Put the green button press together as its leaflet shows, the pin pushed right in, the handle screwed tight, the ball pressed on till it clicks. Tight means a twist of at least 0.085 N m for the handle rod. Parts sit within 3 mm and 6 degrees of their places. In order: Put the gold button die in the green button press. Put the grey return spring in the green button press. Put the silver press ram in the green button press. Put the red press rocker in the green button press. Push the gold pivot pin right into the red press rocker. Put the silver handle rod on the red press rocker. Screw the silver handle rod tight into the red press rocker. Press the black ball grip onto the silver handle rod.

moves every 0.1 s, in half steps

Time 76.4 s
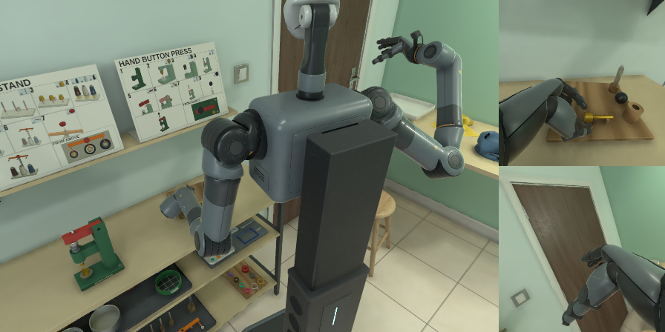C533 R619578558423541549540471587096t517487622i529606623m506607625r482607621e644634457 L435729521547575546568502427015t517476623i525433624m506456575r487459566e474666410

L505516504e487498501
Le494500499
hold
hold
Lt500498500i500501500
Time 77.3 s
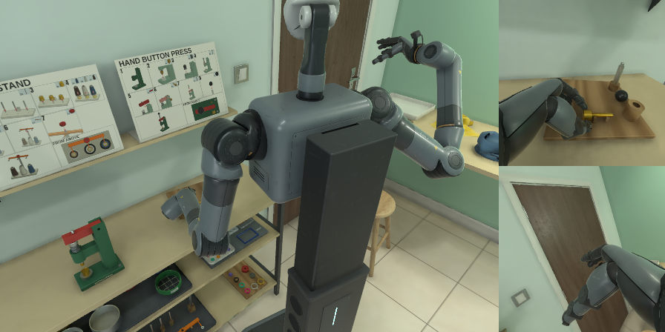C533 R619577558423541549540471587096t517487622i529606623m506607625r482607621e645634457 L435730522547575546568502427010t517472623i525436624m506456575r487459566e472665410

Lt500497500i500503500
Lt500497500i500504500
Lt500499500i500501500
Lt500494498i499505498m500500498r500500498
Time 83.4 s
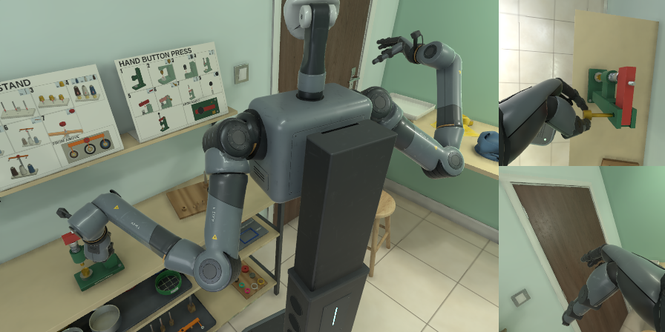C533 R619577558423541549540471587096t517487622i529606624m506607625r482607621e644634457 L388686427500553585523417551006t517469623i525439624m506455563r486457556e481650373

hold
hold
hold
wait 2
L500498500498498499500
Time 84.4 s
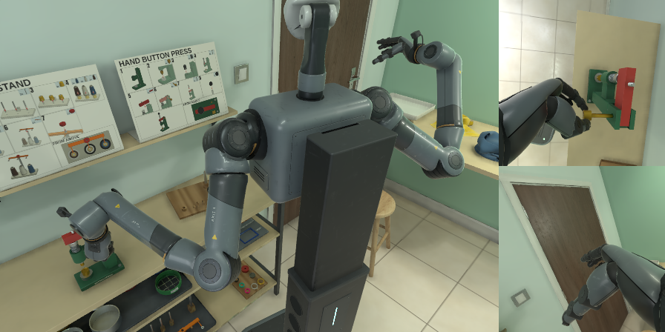C533 R619578558423541549540471587096t517487622i529606623m506607625r482607621e644634457 L387686428498553585521418553006t517469623i525439624m506455563r486457556e481651373

L496500505
L497500503
hold
hold
Lt503489498i499510497
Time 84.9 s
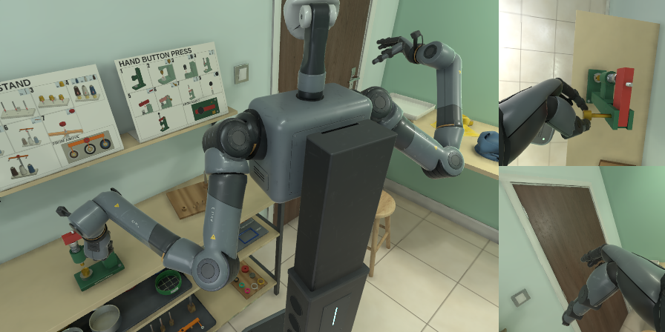C533 R619577558423541549540471587096t517487622i529606623m506607625r482607621e644634457 L387686428498553585521418553006t517469623i525439624m506455563r486457556e480651374

hold
L496500505
L494500508502500501500
L491500509
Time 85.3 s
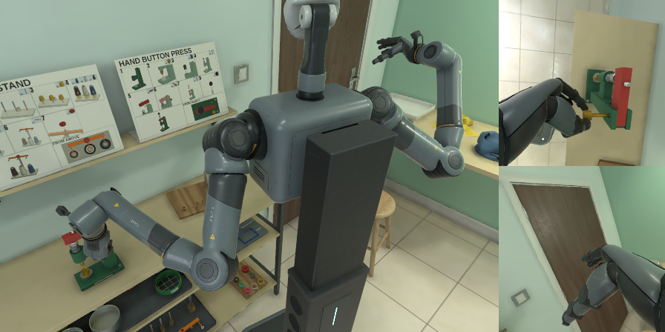C533 R619577558423541549540471587096t517487622i529606623m506607625r482607621e644634457 L386686429498553585521417552006t517469624i525438625m506455563r486457556e479651374

L491502511
L486502516
L482500520
L480498524
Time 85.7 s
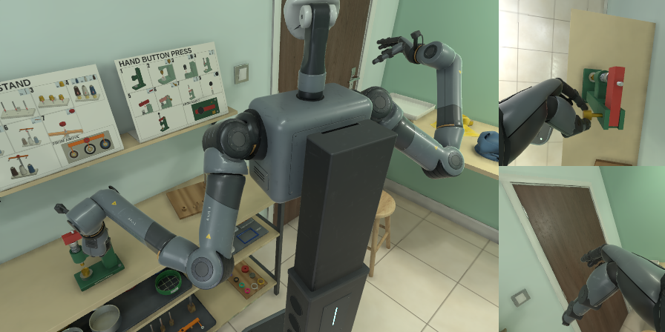C533 R619577558423541549540471587096t517487622i529606623m506607625r482607621e644634457 L383686433498553585522417552006t517469624i525438625m506455563r486457556e476652376

L480500524
L483500519e480500504
L488500512
L498500504
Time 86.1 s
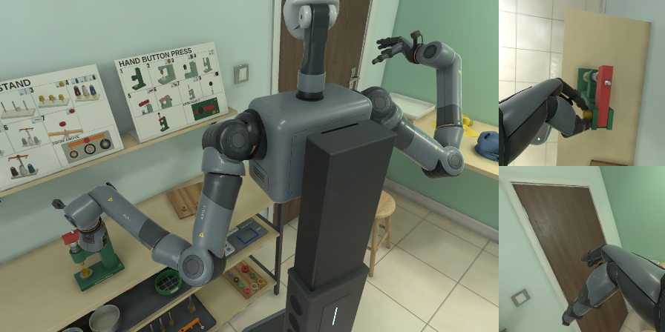C533 R619578558423541549540471587096t517487622i529606623m506607625r482607621e645634457 L379687437498553585521417552006t516469624i525439625m506455563r486457556e471652377

Lt503492498i499508498
L500500500t501497499i500503499
Lt500501500i500499500
Lt500501500
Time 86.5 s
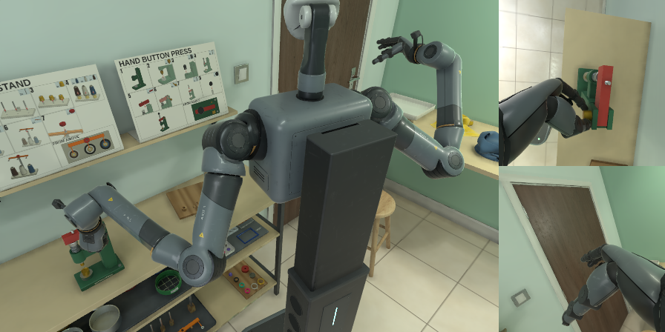C533 R619577558423541549540471587096t517487622i529606623m506607625r482607621e645634457 L380686436497553585522417552008t516470624i525437625m506455563r486457556e472652377

Lt500502500i500498500
Lt500503500i500498500
Lt500505500i500496500m500501502r500501502
Lt500505500m500501506r500501505
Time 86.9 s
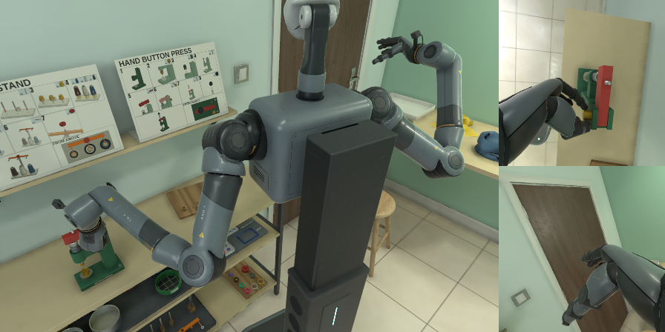C533 R619577558423541549540471587096t517487622i529606624m506607625r482607621e645634457 L380686436497553585522417552012t516473623i525434625m506455564r487458557e471652377

Lt501505500m500500507r500503506
Lt501504500m500500506r500502506
Lt501501500m500500506r500501505
Lt500499500m500501505r500500504
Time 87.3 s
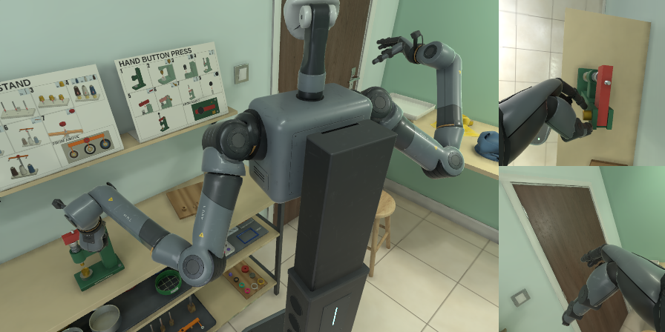C533 R619577558423541549540471587096t517487622i529606623m506607625r482607621e645634457 L380686437497553585522417552016t517477624i525433625m506456572r487460565e471652377

hold
hold
L502474472t500499500
L501452450
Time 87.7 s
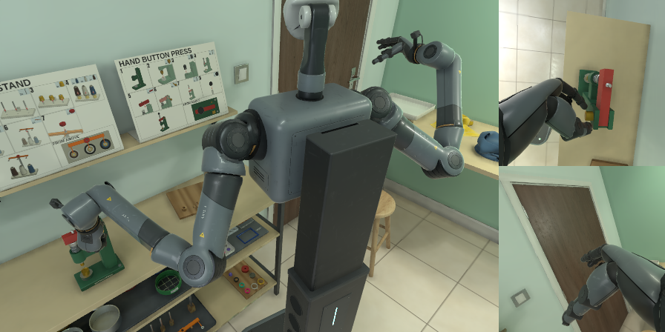C533 R619578558423541549540471587096t517487622i529606623m506607625r482607621e645634457 L380683433497553585522417552015t517475624i525433625m506457575r487460566e472652376

R500500500 L502462461
hold
R500500500
hold
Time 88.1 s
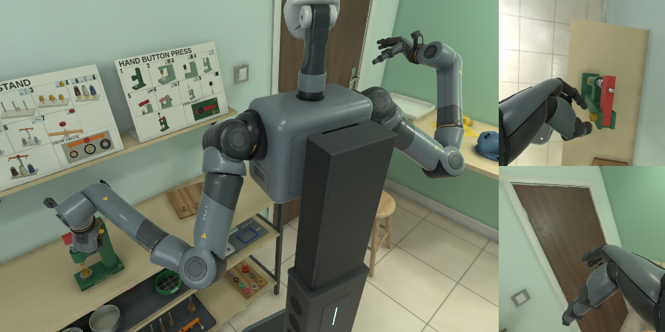C533 R619578558423541549540471587096t517487622i529606623m506607625r482607621e645634457 L380680430497553585522417552014t517475624i525433625m506457575r487460566e472650374

hold
hold
Lt500501500i500498500m500500501
Lt499509502i501488502m500499512
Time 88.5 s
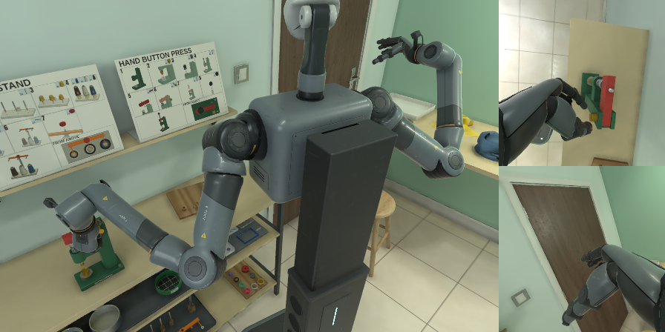C533 R619577558423541549540471587096t517487622i529606623m506607625r482607621e645634457 L380680430497553585522417552015t517475624i525431625m506457575r487460566e472650374

Lt499522502i502475502m500489532
Lt500532499i503470499m500460545
Lt501529496i503474496m500440536
Lm500454518
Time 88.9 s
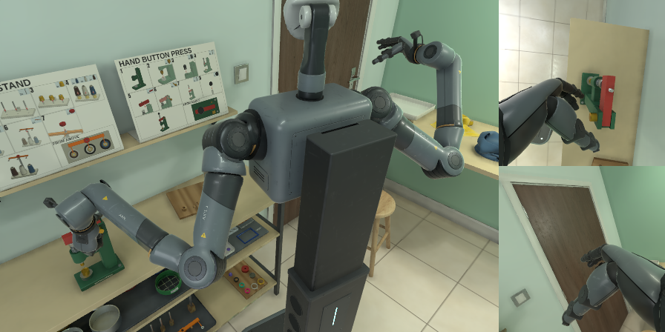C533 R619578558423541549540471587096t517487622i529606623m506607625r482607621e644634457 L380680430497553585522417552087t517508623i529398624m506411624r487460566e472650374

Li501492498m500474502
Lm500489499
Lt500501500m500493500
hold
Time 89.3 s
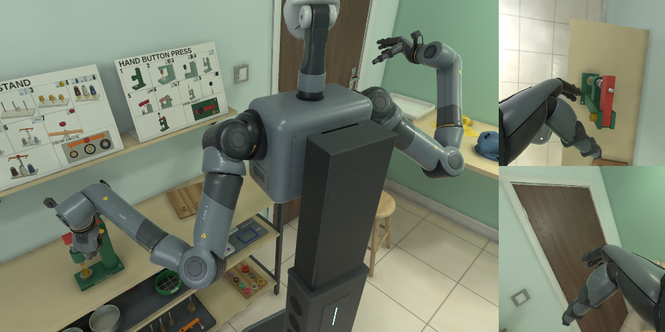C533 R619578558423541549540471587096t517487622i529606623m506607625r482607621e644634457 L380680430497553585522417552096t517513622i529393623m506394624r487460566e472650374

hold
hold
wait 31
L534500522495514506500t500489502i499505502m500505500
L570502545489526515500t500483502i499510502m500511500
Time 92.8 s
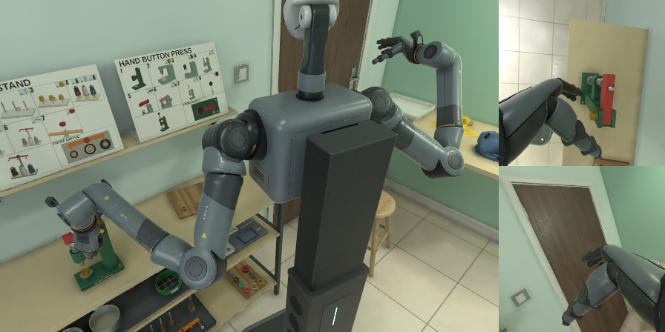C533 R619577558423541549540471587096t517487622i529606623m506607625r482607621e645634457 L383680431500554584525418552096t517511622i529394624m506394625r487460566e474650374

L584500553487532518500t500483501i499511501m500512500
L584500553488532517500t500488500i499511500m500512500
L577502557488532517500t500489500i499509499m500512500e530488483
L568504564488532517500t500487500i499511500m500512500e515488487
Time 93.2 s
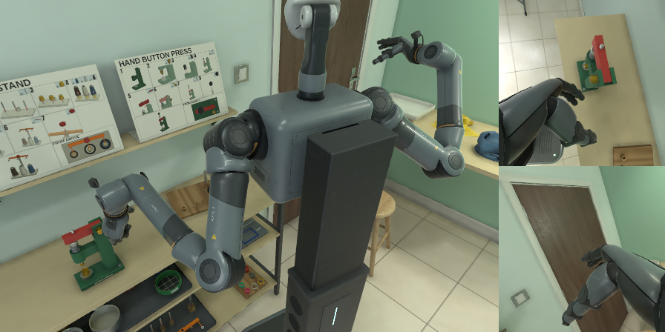C533 R620578558423541549540471587096t517487622i529606623m506607625r482607621e645634457 L401680443511563577548429551067t517492624i528409625m506409625r487460566e483649370

L558508570488532517500t500484500i499511500m500512500e498496495
L551510576488530517500t500487500i499512500m500512500e483502503
L546510582488530517500t500491500i499512500m500512500
L539510588488532517500t500499500i499512500m500512500
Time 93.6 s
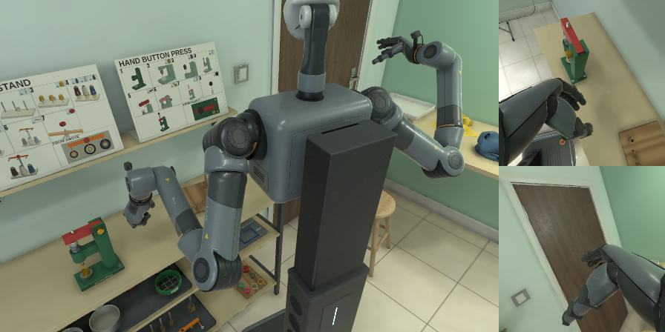C533 R619577558423541549540471587096t517487622i529606624m506607625r482607621e644634457 L413683459520572567568441544036t517476624i526423625m506425625r487460566e480649371

L533512592486532516500t500498500i499507500m500506500
L530514595486532516500t500498500i499506500m500505500
L529514596488530517500t500497499i500502499m500502499
L530514595488530517500t500493498i500504499m500504498r500500498
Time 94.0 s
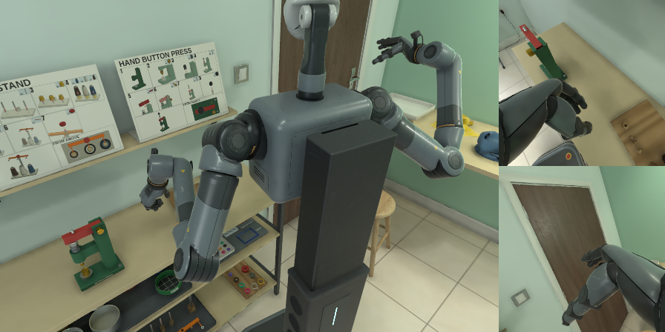C533 R619577558423541549540471587096t517487622i529606623m506607625r482607621e644634457 L420686479525581553583454531026t517474624i525432625m506432625r487460566e466653381

L530514595487532518500t499500500i500501500m500501500r500500501e435512565
L530514595487532518500t500497500i500502500m500502500r500499500e437510572
L530512595488532517500t501494499i500504500m500503500r500499498e447510579
L531512595488532517500t500501500i500500501m500499500r500500501e457508586
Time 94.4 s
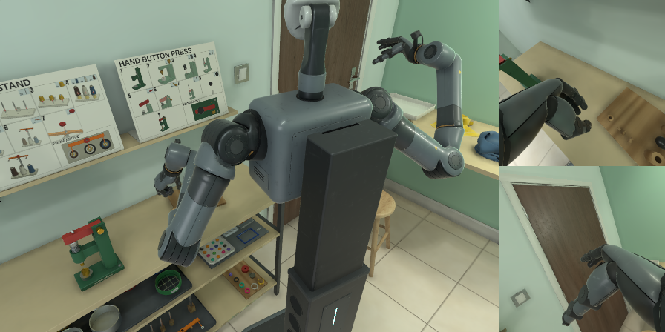C533 R619578558423541549540471587096t517487622i529606624m506607625r482607621e645635457 L426689500524589539594468513019t517470623i525435624m506435624r487459566e453656397

L531514595488530517500i500499501e464506589
L532514594488530517500i500498500m500498501e470502592
L531514595488532517500
L531514595488532517500
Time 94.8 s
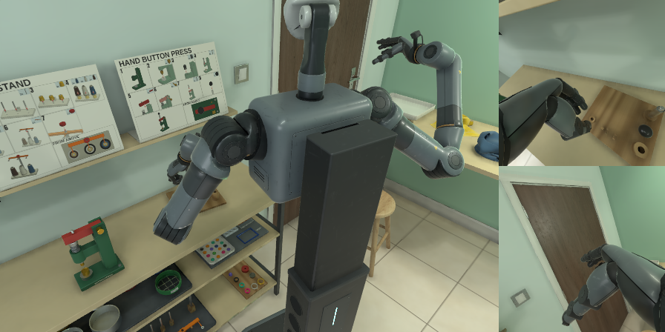C533 R619578558423541549540471587096t517487622i529606623m506607625r482607621e644634457 L433693520520595524598481493023t517473623i525434625m506433625r487460567e446656417

L533514596488532517500
L533514596488532517500
L532514594488530517500
L532514594488530517500
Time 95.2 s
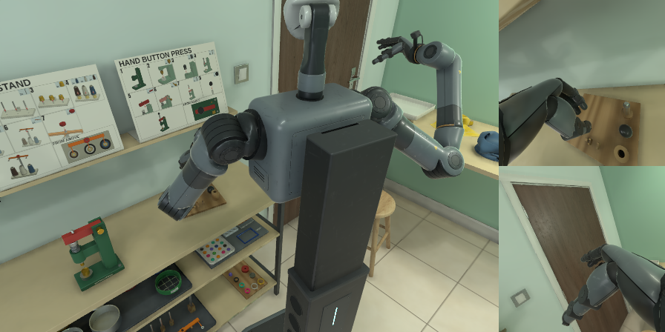C533 R619578558423541549540471587096t517487622i529606623m506607625r482607621e644634456 L440696541512599510595492471023t517473623i525434624m506434625r487460567e446653439

L534514594488532517500
L531516591489530515500e517468589
L523532570492522512500
L515544544497514507500
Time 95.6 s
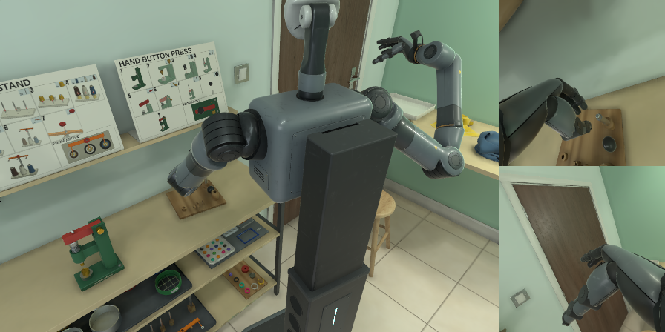C533 R619578558424541549540471587096t517487622i529606624m506607625r482607621e644634456 L445701559501600499588499452023t517473623i525434624m506434625r487460567e450647458

R498498499 L507532519499508502500
L501512503
hold
hold
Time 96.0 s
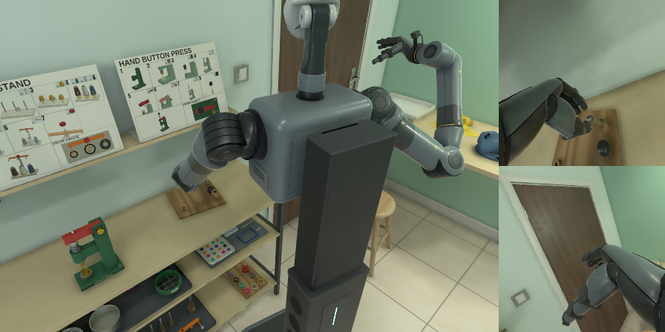C533 R619577558423541549540471587096t517487622i529606624m506607625r482607621e645634457 L446705561500600499586499449023t517473623i525434624m506434625r487460567e452647460

L502522501
R502502501 L501544503502500501500
L499546502
L498538499
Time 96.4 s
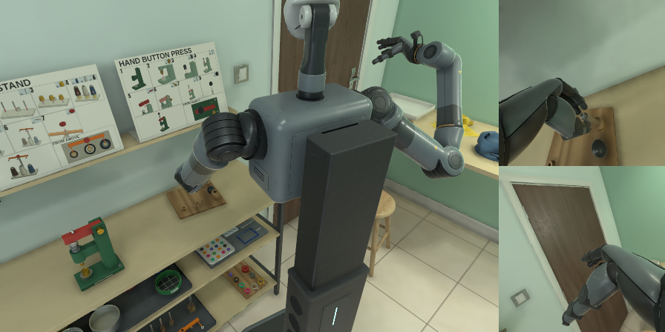C533 R619578558423541549540471587096t517487622i529606623m506607625r482607621e644634457 L446712562499600499586500449023t517473623i525434624m506434625r487460567e454648461

L500526500
L500516500
hold
L501502498
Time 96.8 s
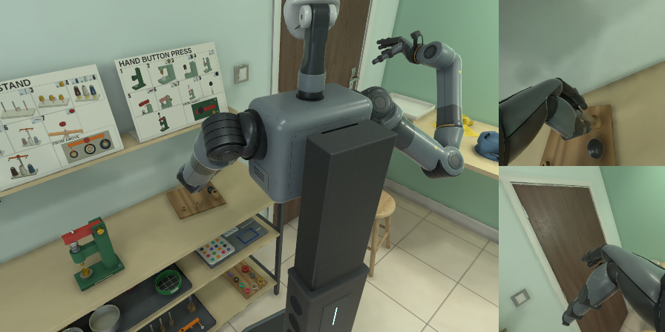C533 R619578558423541549540471587096t517487622i529606624m506607625r482607621e644634457 L446716562500600500586500449023t517473623i525434624m506434625r487460567e455649461

Lt500498500i500502500m500503499
Lt500496500i500504500m500506499
Li500504500m500505500
Lt500497500i500505500m500504500
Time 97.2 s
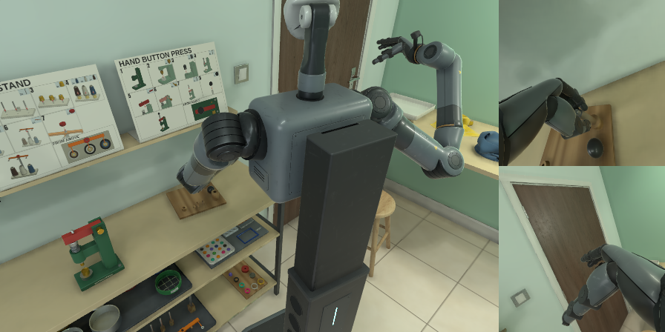C533 R619578558423541549540471587096t517487622i529606624m506607625r482607621e644634457 L446716562500600500586500449016t517470623i525437625m506438624r487460567e455649461

Lt500497500i500505500m500504500
Li500505500m500505500
Lt500497500i500505500
Lt500501500i500500499
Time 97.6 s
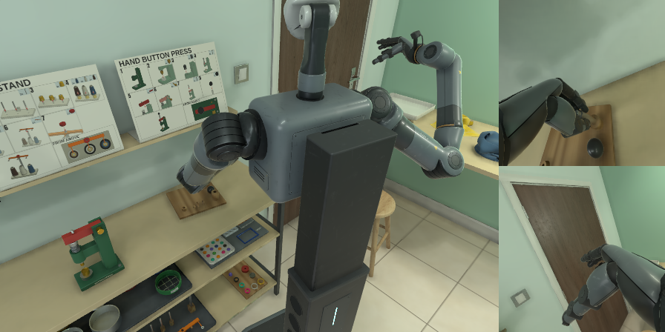C533 R619578558423541549540471587096t517487622i529606623m506607625r482607621e644634457 L446716562500600500586500449010t517468623i525441625m506442625r487460567e455649461

Lt501495499i500502499m500501499r500500499
L500502500t501489497i500505498m500504498r500500497
Lt502484495i499508498m500506497
Lt501488496i499506498m500505497r500500497
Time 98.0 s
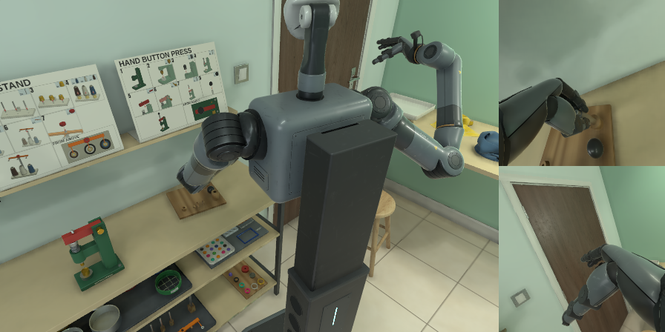C533 R619578558423541549540471587096t517487622i529606624m506607625r482607621e644634457 L446716562499600500586500449008t517466623i524442625m506443624r487460564e455649461

Lt501488496i499508497m500506497r500500497
Lr500500497
Lr500500497
L500496500t502487496r500500497
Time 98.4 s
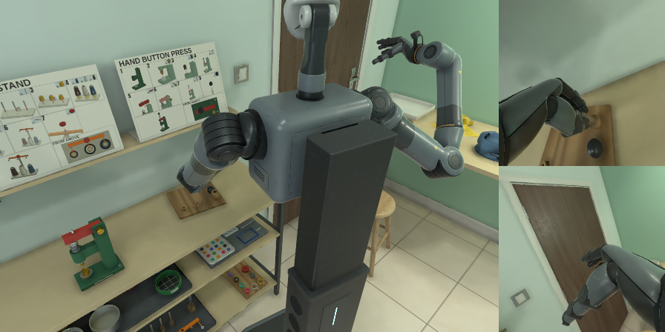C533 R619578558423541549540471587096t517487622i529606624m506607625r482607621e644634457 L446716562500600500586500449007t517466623i524442624m506443624r487460561e455649461

L500482500
L498466499t502486496r500499497
L500458500m500507498
L499454497500498500500e482492496
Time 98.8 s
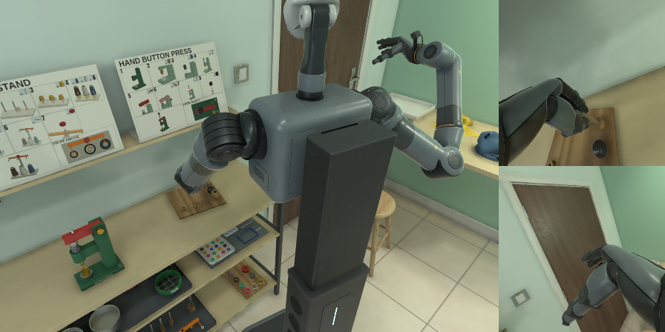C533 R619578558423541549540471587096t517487622i529606623m506607625r482607621e644634457 L446709562500600500586500449007t517466623i524442624m506443624r487459558e454648460

L492442483500496500500m500507497r500499499
L481432465501494498500
R499498497 L467440441500490496500
R497498497 L454454418500484496500
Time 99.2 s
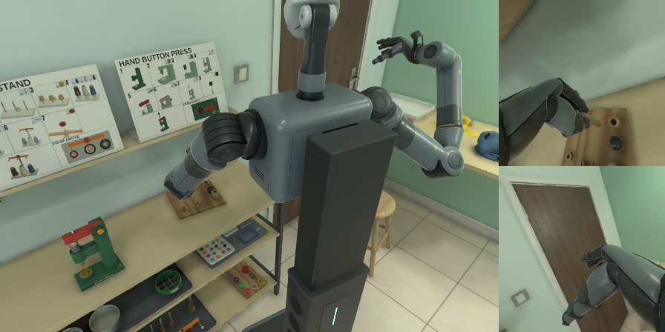C533 R619578558423541549540471587096t517487622i529606623m506607625r482607621e644634457 L441696552501600501589499455007t517466623i524442624m506444624r487458557e447648453

L447462408500482496500e462508424
L447464408500482496500e466502425
R502500501 L447466413499482497500e471500428
L447468413499482497500e476498428
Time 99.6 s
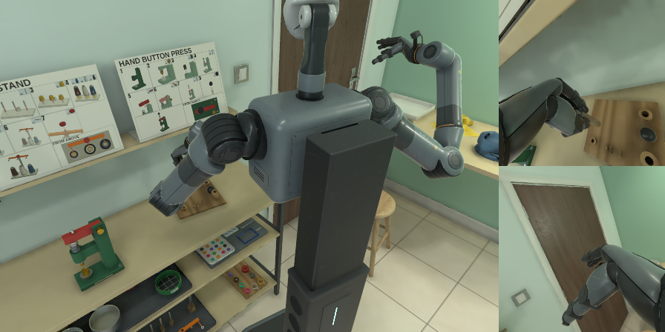C533 R619578558423541549540471587096t517487622i529606623m506607625r482607621e644634457 L430688533504600502594497467007t517466623i524442624m506444624r487458557e440650436

L446468412500482496500
L442468410500482496500
L440470409500482496500
L441472412498482495500
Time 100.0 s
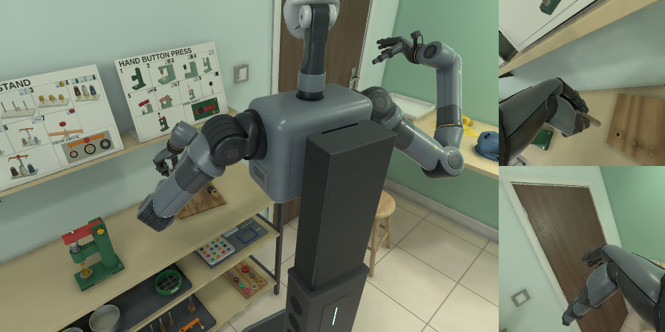C533 R619578558423541549540471587096t517487622i529606624m506607625r482607621e644634457 L418682514507600503598494480007t517466623i524442624m506444624r487458557e436648419

L440470414498482495500e490482430
L440470414499482497500e492478430
L441470412499482497500e498480431
L441470412500482496500e503482435
